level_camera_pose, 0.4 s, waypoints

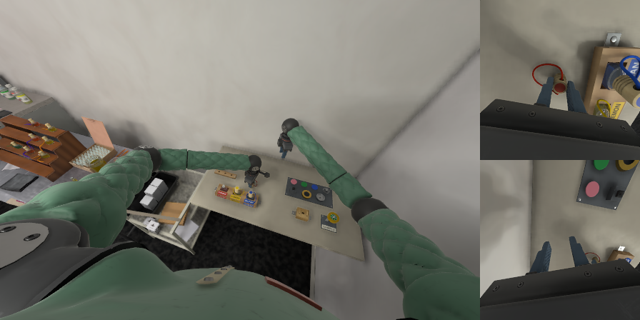R 264 733 680, 0 100 0, 9 0 -100, 36. L 72 869 546, 0 100 0, -51 0 -86, 26. Base. Camera 904, 0 76 65, 100 0 0
R566683420500600500509500400036 L518717386500600500449500414026 B500500500

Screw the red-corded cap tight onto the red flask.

L518714386500600500449500414000
